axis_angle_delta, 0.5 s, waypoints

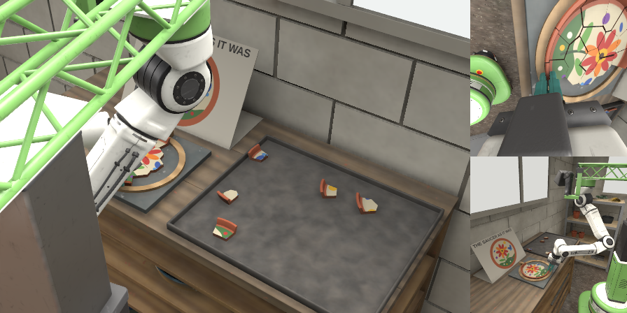R 522 277 896, 30 1 -95, 95 3 30, 7. Base. Camera -504 -438 1970, 72 27 -63, 36 -93 1

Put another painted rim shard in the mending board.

position: 0.0 0.0 -0.1; rotation: -0.18 0.94 0.30 0.4; gripper: 2.2
base: 0.0 0.0 0.0
